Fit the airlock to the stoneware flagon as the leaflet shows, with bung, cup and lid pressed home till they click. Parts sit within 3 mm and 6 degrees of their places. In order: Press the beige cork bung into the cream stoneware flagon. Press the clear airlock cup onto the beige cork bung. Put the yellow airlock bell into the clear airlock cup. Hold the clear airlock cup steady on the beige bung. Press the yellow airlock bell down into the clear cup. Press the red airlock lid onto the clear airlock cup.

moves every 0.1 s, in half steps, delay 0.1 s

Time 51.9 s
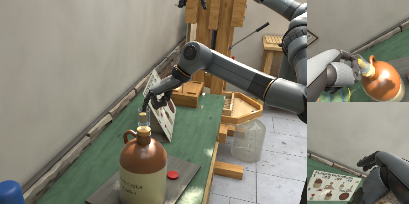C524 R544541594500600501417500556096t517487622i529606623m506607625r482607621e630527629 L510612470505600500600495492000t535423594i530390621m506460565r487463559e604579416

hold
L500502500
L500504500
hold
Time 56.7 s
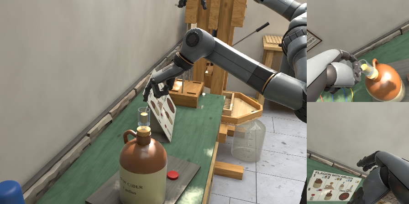C524 R544541594500600501417500556096t517487622i529606623m506607625r482607621e630527629 L511602470505600500600495492000t535430602i529390621m506461571r487462559e603578416

Lt486568516m500441547r500499505
Lt486555500m500447523r500499505
Lm500467504r500498504
Lt496514496m500484499
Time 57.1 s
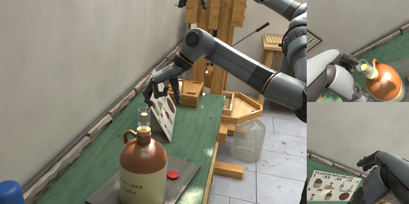C524 R544541594500600501417500556096t517487622i529606623m506607625r482607621e630527629 L511602470505600500600495492088t519504624i529395624m506405626r487461565e603578416

hold
hold
hold
L501500503t500497501i500501500m500501500
L500502520500498500500t500488502i499506501m500506500
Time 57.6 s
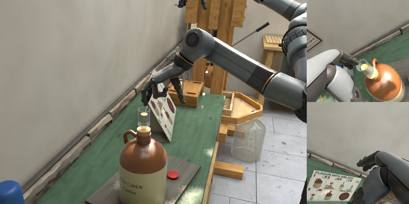C524 R544541594500600501417500556096t517487622i529606623m506607625r482607621e630527629 L511602470505600500600495492096t517513622i529395624m506394625r487460567e603578416

L498502541t500482502i499511501m500512500
L498508565499498502500i499509499m500512500
L500518584500496504500t500490500m500512500e455470507
L502532594501494507500t500497500i499506499m500511500
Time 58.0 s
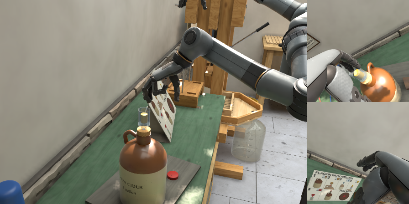C524 R544541594500600501417500556096t517487622i529606623m506607625r482607621e630527629 L510604481505600500600495494071t517495624i528409625m506406625r487460567e598576417

L506544591501492507500t500497500m500505500
L510550573500484504500i500501500m500499500
L511552552501472503500t500495500i500501500m500499500r500500499
L510556536502466501500t499500500i500502500m500502500r500500499
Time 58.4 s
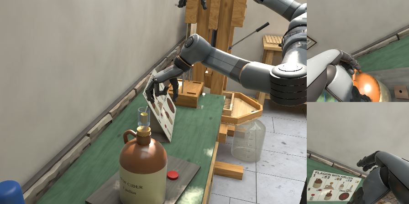C524 R544541594500600501417500556096t517487622i529606623m506607625r482607621e630527629 L512612497501600499600499501063t517492624i527413625m506412625r487460567e585568420

L511560527500464500500t499500500i500501500m500502500
L512564521500464500500t500496500i500503500m500504500r500500499
L512570517500464500500t500500499i500501500m500501500r500500501
L516580512500464500500t500496500i500502500m500502500r500500499
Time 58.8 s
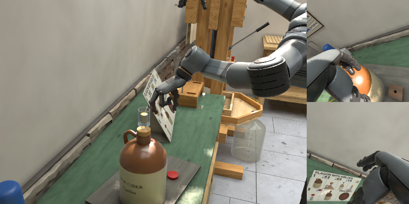C524 R544541594500600501417500556096t517487622i529606623m506607625r482607621e630527629 L514625504501600500596500528060t517490624i527414625m506414625r487460566e574566427

L518584509500464500500t500503500i500500499m500499500r500500501
L519584507500464500500i500500499m500499500
L519582507500464500500i500499500m500499500
L519582507499464502500m500501500e502564538
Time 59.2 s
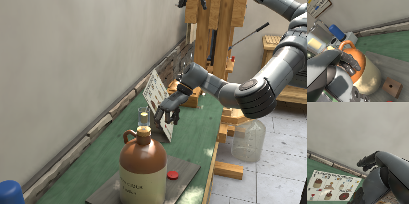C524 R544541594500600501417500556096t517487622i529606623m506607625r482607621e630527629 L518645506501600500582499557059t517491624i527415624m506414625r487460567e571584435

L519582507499464502500m500501500
L517584506500464500500
L518584504500464500500
L517582501500464500500
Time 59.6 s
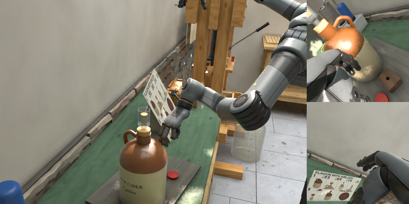C524 R544541594500600501417500556096t517487622i529606623m506607625r482607621e630527629 L521661507500600500566500575060t517491624i527415625m506415625r487460567e572598444

L516580499500466500500e511544538
L513580495500480500500e510530527
L509574491e510522516
L509558491e509514509
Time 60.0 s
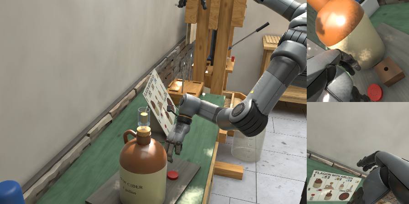C524 R544541594500600501417500556096t517487622i529606623m506607625r482607621e630527629 L524679507501600500548500588060t517491624i527415625m506415625r487460567e575608452

L506538492
L503518495
hold
hold
